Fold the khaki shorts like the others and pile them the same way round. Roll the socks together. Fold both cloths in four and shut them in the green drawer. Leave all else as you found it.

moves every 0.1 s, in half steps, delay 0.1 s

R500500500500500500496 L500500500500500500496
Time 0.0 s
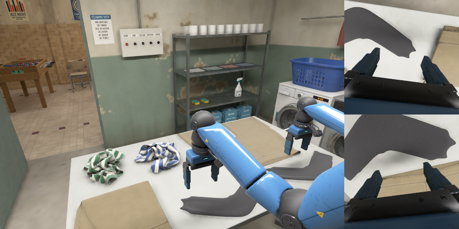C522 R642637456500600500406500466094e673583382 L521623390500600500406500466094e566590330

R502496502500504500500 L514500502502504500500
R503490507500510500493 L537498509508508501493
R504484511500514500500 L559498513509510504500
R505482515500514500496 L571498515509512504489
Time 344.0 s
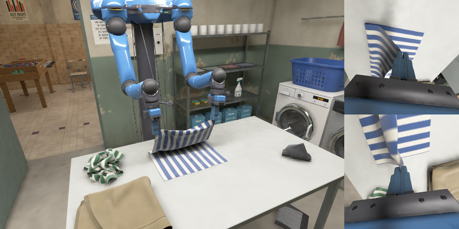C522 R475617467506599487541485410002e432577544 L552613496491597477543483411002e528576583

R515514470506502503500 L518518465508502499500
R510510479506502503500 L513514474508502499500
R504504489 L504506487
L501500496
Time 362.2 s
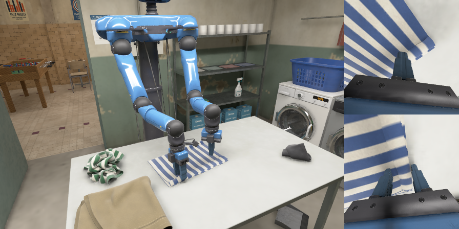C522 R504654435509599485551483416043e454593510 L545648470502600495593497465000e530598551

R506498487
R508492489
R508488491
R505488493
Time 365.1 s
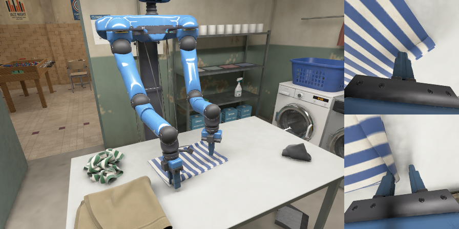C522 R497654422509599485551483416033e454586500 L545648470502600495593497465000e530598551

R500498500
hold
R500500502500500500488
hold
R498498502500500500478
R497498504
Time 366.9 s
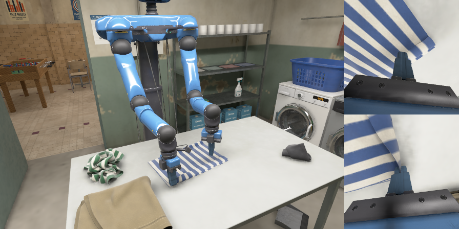C522 R495655424509599485551483416002e452589503 L545648470502600495593497465000e530598551

R502478502
R502474502
R504472503
R503474505
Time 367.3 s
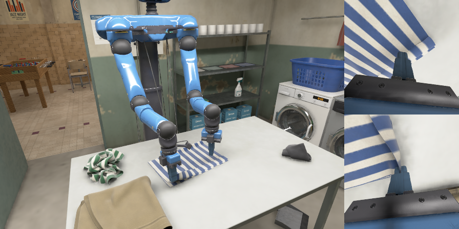C522 R496649425509599485551483416002e452589503 L545648470502600495593497465000e530598551

R503476505
R504480503
R502490502
R500496500
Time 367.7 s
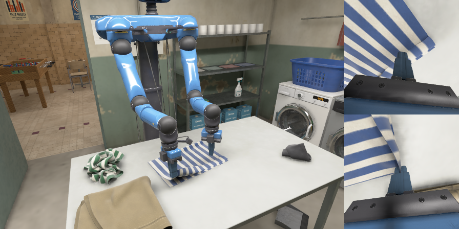C522 R497645425509599485551483416002e452590504 L545648470502600495593497465000e530598551

hold
hold
R500496502 L495496495493508493510
R502494502 L488492490486516485513
R501492504 L482490487484520485500
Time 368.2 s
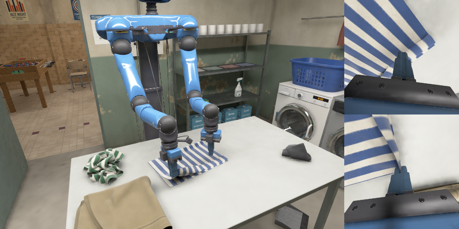C522 R497644425509599485551483416002e452590504 L544648469505599491592492461000e529598552

R499490504 L480490484486520485519
R499490504 L479490482487520483500
R502490502 L477492482485520483508
R502492502 L477492482484520485500
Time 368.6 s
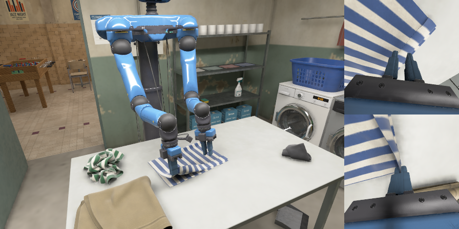C522 R497642426509599485551483416002e452590504 L539646465515597479583476449025e525601556

R501490504 L477492482484518485508
R501490504 L475496481487518483500
R501490504 L473498479487518481507
R501490506 L470502476487518479500
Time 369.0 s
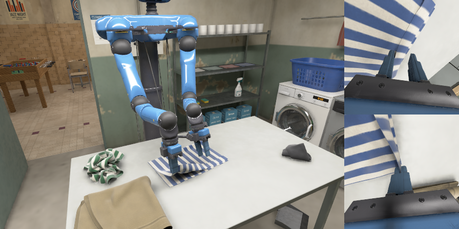C522 R497640427509599485551483416002e453590505 L534644461523591466570460441040e522603560

R501490506 L468506476489518480508
R503490505 L470506476489518480500
R503490505 L471504479487518479508
R501492504 L477502482487518481500
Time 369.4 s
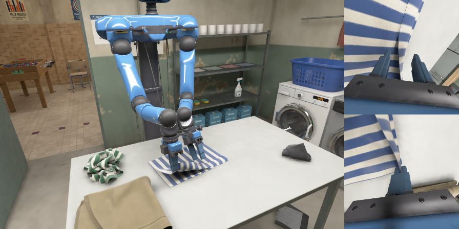C522 R498638428509599485551483416002e453591505 L527646456531583454554445437055e518604561

R501494504 L484500485489516482500
L491500492494510489500
hold
hold
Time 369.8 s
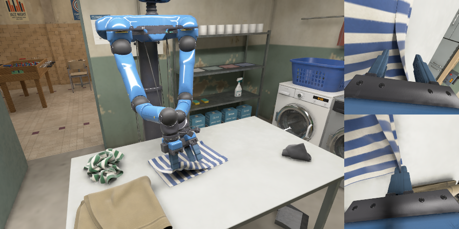C522 R498637429509599485551483416002e453591506 L524646453535577446542436436056e516604563

hold
L506504491500500500497
L511508482500500500495
L516510480
L517510483
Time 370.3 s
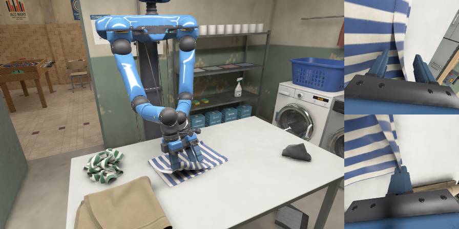C522 R498637429509599485551483416002e453591506 L525647451535577446542436436056e516604562

L521510487
L526508492500500500496
L526506501
L525504507
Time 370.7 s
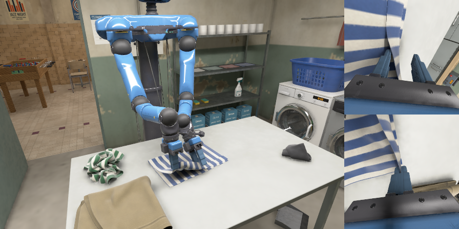C522 R498637429509599485551483416002e453591506 L530649448535577446542436435047e518602559

L527502511
L526502515500500500496
L525502517
L526502515
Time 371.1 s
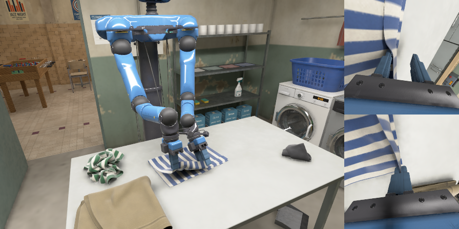C522 R498637429509599485551483416002e453591506 L536650450535577446542436435043e520604561

L525502517
L527500519
L527500517
L525500517500500500497
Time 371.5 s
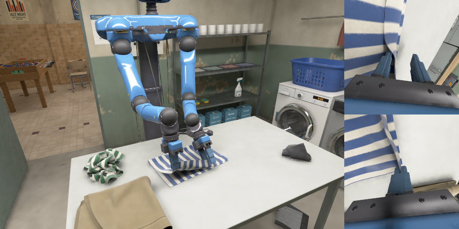C522 R498637429509599485551483416002e453591506 L542651454535577446542436435043e522605565

L522500514
L516500511
hold
L502500502
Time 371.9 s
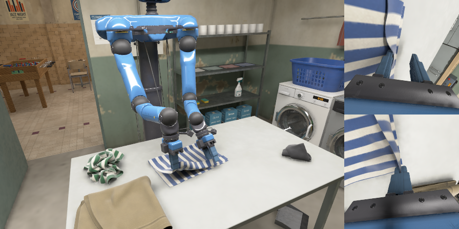C522 R498637429509599485551483416002e453591506 L547651457535577446542436435040e523606568

hold
hold
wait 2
L505500505498500500497
L513500508498500500496
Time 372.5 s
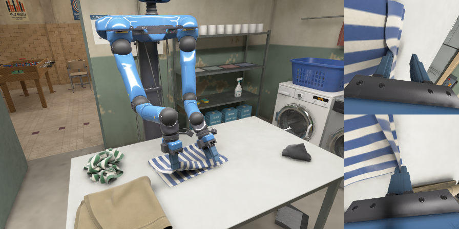C522 R498637429509599485551483416002e453591506 L547651457535577446542436436040e523607568

L516500511500500500500
L520500514
L522502516
L522500516500500500497
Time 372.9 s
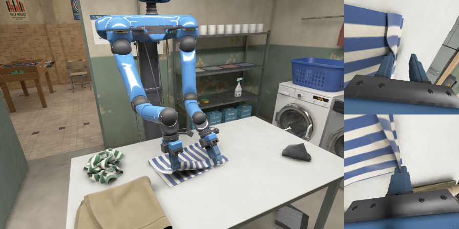C522 R498637429509599485551483416002e453591506 L551651460535577446542436436036e524607571

L520500516
L520502516
L522500516
L523500518500500500496
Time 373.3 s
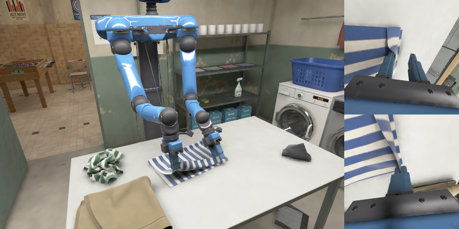C522 R498637429509599485551483416002e453591506 L556652463535577446542436436033e525608574

L521502518
L520500516
L516500513
L511502508
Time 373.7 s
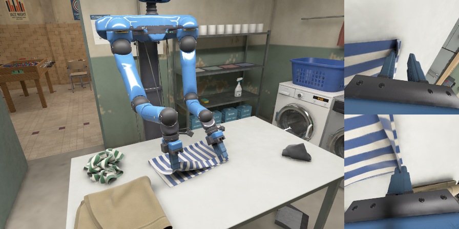C522 R498637429509599485551483416002e453591506 L560652467535577446542436436029e526609577

L506500503
hold
hold
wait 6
L507500505
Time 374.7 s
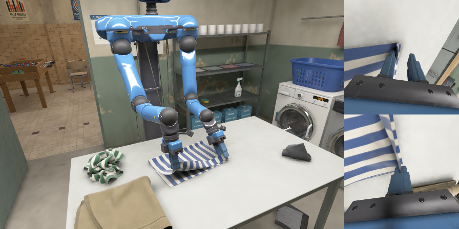C522 R498637429509599485551483416002e453591506 L561652467535577446542436436029e526609578

L513500508500500500495
L513498508
L511498508500500500485
L505502507
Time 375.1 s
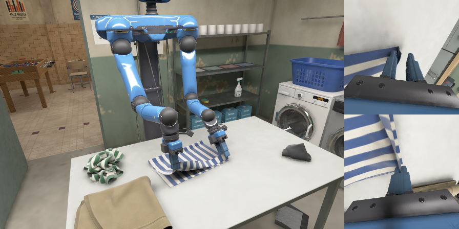C522 R498637429509599485551483416002e453591506 L564652469535577446542436436018e526610579

L501504506500500500486
L499504506
L497504506
L495506505
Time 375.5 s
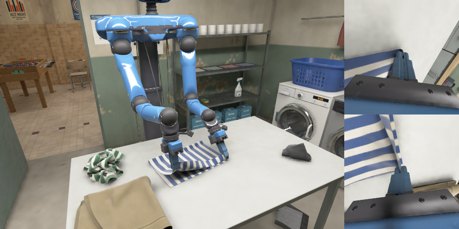C522 R498637429509599485551483416002e453591506 L564653470535577446542436436002e526610580

L495506507
L497504508
L497502504
L498502502
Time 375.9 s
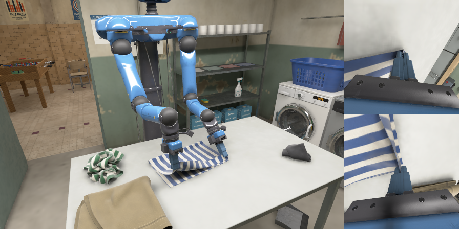C522 R498637429509599485551483416002e453591506 L563654471535577446542436436002e526610581

L500502502
hold
hold
hold
R493494503 L500480502509500506500
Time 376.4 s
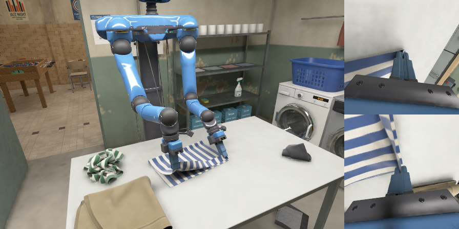C522 R498637429509599485551483416002e453591506 L563654472535577446542436436002e526610582

R489490504498500498500 L497460504518500511500
R487488504498498498500 L497448504522500514500
R485486503498498500500 L497444506522500514500
R484482509496498499500 L494442509520500514500
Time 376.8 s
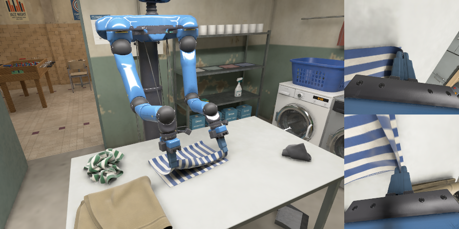C522 R496635429510598484552481416002e451592507 L563645473528585456546448428002e527609576

R483478515496498497500 L492442513520500512500
R482474523494500497500 L486442520518500511500
R481472527494500497500 L481444527518500511500
R484476523494500497500 L481454527518500511500
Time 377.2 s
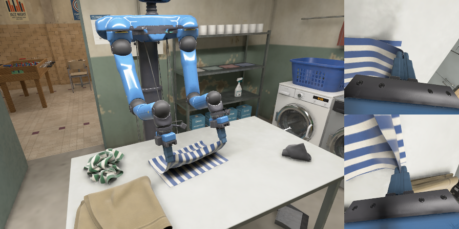C522 R492630433512597481552477417002e448596511 L560633476520593469550463422002e530606568

R487482518496500497500 L486464522516500511500
R492490511498500498500 L494480513511500506500
hold
hold
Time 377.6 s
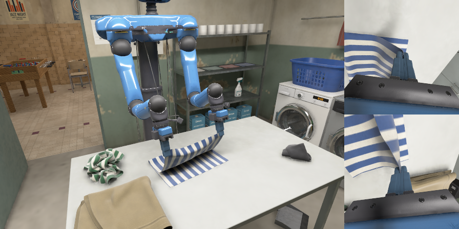C522 R489626437514597478551474418002e446599515 L558626480514597478552474419002e531604563

hold
hold
hold
R500500500
R500502500e500494502 Le500494502
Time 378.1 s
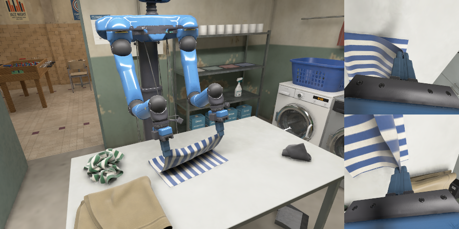C522 R489627437514597478551474418002e446599515 L558627480514597478552474419002e531604563

Re497488506 Le499488506
Re497484508 L500502500e499482508
Re497480508 Le498480510
Re497476508 Le498474512
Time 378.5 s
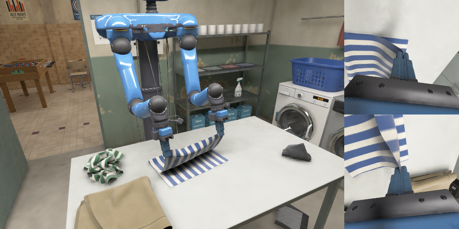C522 R489627436514597478551474418002e445597515 L558627480514597478552474419002e531601564

Re496470509 Le498470512
Re496468509 Le498466512
Re496466509 Le498466512
Re496466509 Le498464512
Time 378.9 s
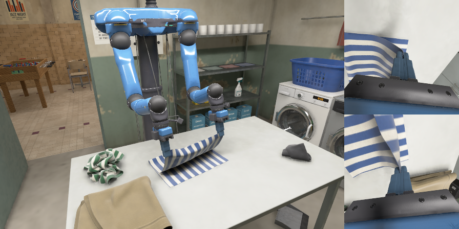C522 R489627436514597478551474418002e444590517 L558627480514597478552474419002e530595566

Re497464508 Le498464510
Re497464506 Le498464510
Re497464506 Le499464508
Re497466506 Le499466506
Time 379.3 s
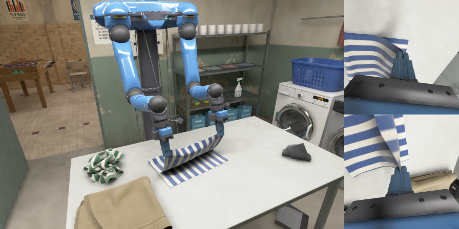C522 R489627436514597478551474418002e444582519 L558627480514597478552474419002e530587568

Re499470504 Le499470506
Re500476502 L500498502e499476504
R500498500e500482502 Le500482502
Re500486502
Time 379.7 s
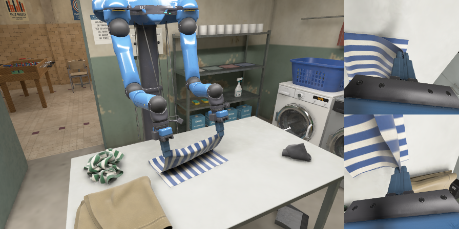C522 R489627436514597478551474418002e443575519 L558627480514597478552474419002e529580570

L500498500
hold
hold
hold
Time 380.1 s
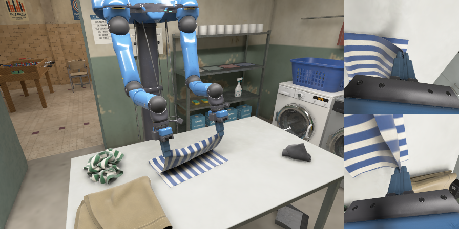C522 R489627436514597478551474418002e443573519 L558627480514597478552474419002e529578570

R494484511 L492484511
R486468524 L486468522
R480458531 L480458531
R478452535 L478454535500498502500
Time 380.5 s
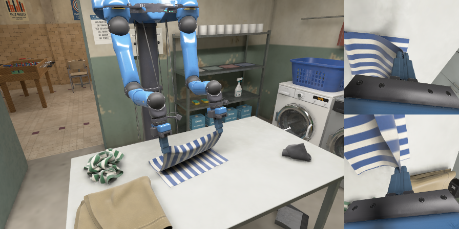C522 R488622440514597478551474418002e442575522 L556622483514596478552474419002e529579572

R477452539 L477452537
R475454540 L475454538502500500500
R475460540 L475460540
R475466540 L477468541
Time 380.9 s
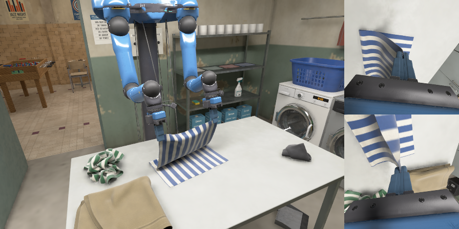C522 R482612448514596478551474418002e438578528 L550612491514596478553474419002e527581578

R474470542 L474472542
R472474544500500502500 L472472544
R472476546 L471474548
R471478548 L471478548
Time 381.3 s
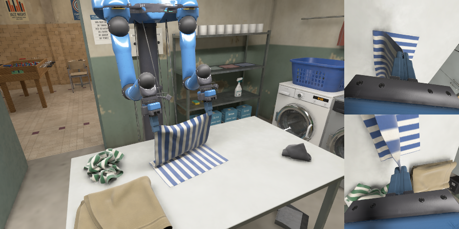C522 R476606458514597478551474418002e434580535 L545605501514596478553474419002e524582585

R471482550 L471484548
R469488549 L471488550
R468496551 L468494551
R468500553 L466500553
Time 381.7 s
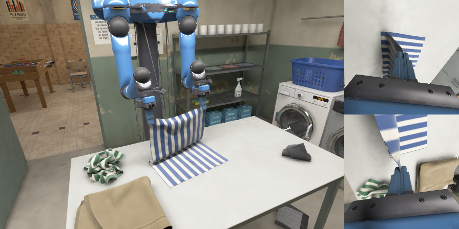C522 R469602469513596477551474418002e430582544 L538602512514597478553474419002e522583594

R466502555 L466504555500502500500
R465504557 L468504555
R471504550 L471504548
R479504537 L478504535502502502500
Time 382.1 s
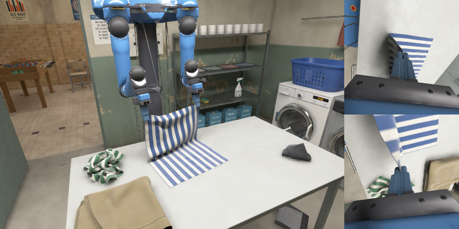C522 R462603481513597478551474418002e423584556 L531603524514596478552473419002e522583607

R489502518 L489502518
hold
R500502498
hold
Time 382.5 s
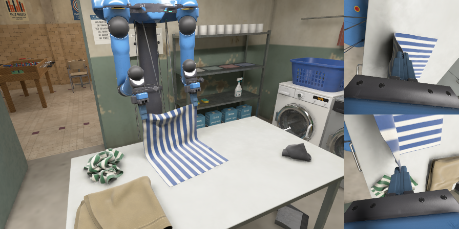C522 R460603485513597478551474418002e420583561 L528603528513597478552474418002e522583612

hold
hold
hold
R498498502 L498500502
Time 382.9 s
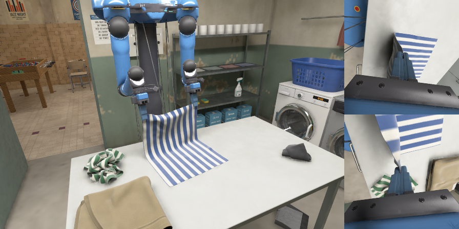C522 R460603485513597478551474418002e420583561 L528603528513597478552475418002e522583612

hold
R500500500
hold
hold
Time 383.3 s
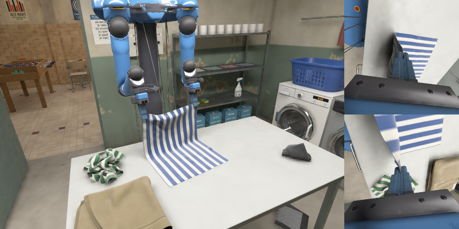C522 R460603485513597478551474418002e420583562 L528603528513597478552474418002e522583612

hold
hold
hold
hold
hold
